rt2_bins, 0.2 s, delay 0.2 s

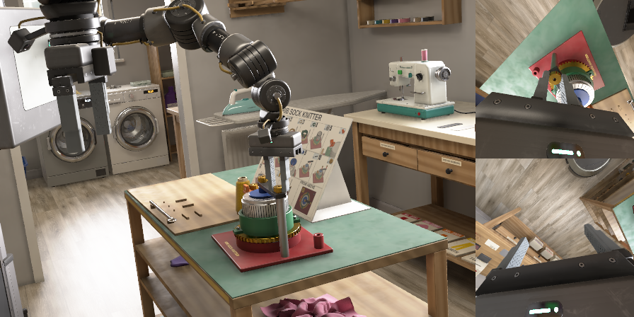R 396 -494 427, 0 0 -100, 0 100 0, 110. L 621 50 183, 0 0 -100, -91 42 0, 22. Base. Camera 676 -1294 557, -10 97 -22, 99 8 -10

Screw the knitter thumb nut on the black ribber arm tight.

0 128 128 128 128 128 128 0 128 128 128 128 128 128 169 128 128 128
